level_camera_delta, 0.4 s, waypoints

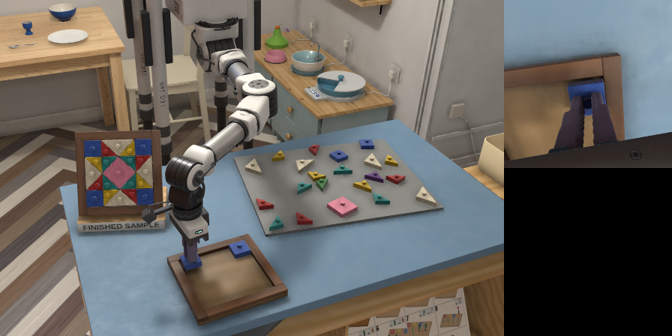R -131 886 999, 1 100 0, -50 0 87, 11. Base. Camera 936, 1 54 84, 100 -1 0

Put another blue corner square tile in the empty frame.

R496511502500500500489 B500500500
